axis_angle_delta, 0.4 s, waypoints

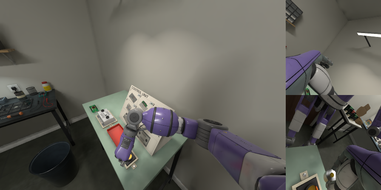R 402 -33 93, 22 15 -96, -80 60 -8, 16, tips 15 25 124, 16 68 125, 6 45 62, -10 43 56. L 479 310 409, 36 -92 -13, -89 -31 -34, 96, tips 15 12 123, 21 -106 124, 4 -106 125, -13 -107 122. Base. Head -20 30. Camera 141 -31 585, 81 -30 -50, -34 -94 0

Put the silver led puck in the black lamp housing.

right position: 2.8 -2.0 -0.7; rotation: -0.28 0.21 0.93 37.5; gripper: 0.1; thumb: 0.2 1.9 -0.6; index: 0.2 -1.9 -0.6; middle: 0.0 0.0 0.0; ring: 0.0 -0.1 0.0
left position: 0.0 0.0 0.0
base: 0.0 0.0 0.0
